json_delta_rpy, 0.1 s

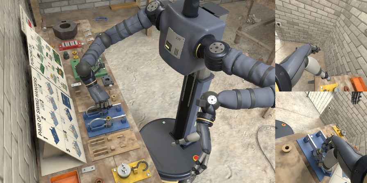R 502 -37 60, 0 -1 -100, -28 96 -1, 14, tips 17 27 106, 17 67 107, 6 44 73, -10 40 64, -22 39 58. L 448 483 247, 78 -13 -61, -4 -99 15, 96, tips 15 12 123, 21 -106 124, 4 -106 125, -13 -107 122, -28 -104 102. Base. Camera 864 797 1025, -41 -60 -69, -84 54 3

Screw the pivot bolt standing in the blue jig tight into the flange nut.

{"right": {"position": {"x": -0.4, "y": 0.3, "z": 0.3}, "rotation": {"roll": 0.0, "pitch": -0.1, "yaw": 11.3}, "middle": {"middle_x": 0.2, "middle_y": -0.1, "middle_z": 1.1}, "ring": {"ring_x": 0.0, "ring_y": -0.2, "ring_z": 0.9}}}
